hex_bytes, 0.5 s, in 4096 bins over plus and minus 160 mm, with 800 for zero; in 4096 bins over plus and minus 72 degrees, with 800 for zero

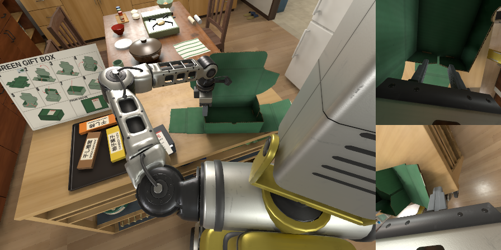R 445 618 493, -36 93 1, 93 36 -1, 0. L 42 578 498, 0 100 1, -5 1 -100, 49. Base. Camera 662, -4 81 58, 100 5 0

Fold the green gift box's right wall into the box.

80C4A0662871800805FF68008008008008008008BC800800800
